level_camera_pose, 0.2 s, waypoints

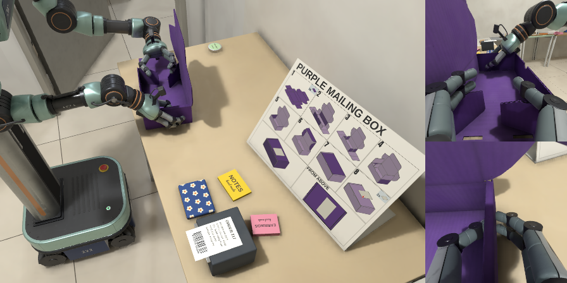R -116 793 779, 73 66 16, 22 0 -98, 4, tips 0 -16 143, 12 5 145, -12 5 145. L -193 741 965, 22 11 -97, -97 11 -21, 60, tips 0 37 145, 12 -39 146, -12 -42 147. Base. Camera 1623, -1 76 65, 100 1 0
R471698445573566516522500402004t500500500i500500500m500500500 L452685491522511403403511479060t500500500i500500500m500500500 B500500500

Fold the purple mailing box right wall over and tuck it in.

R471704445573567516522500402000t500506498i500490496m500492497 L451689491522510403403510479062t500503500m500503500
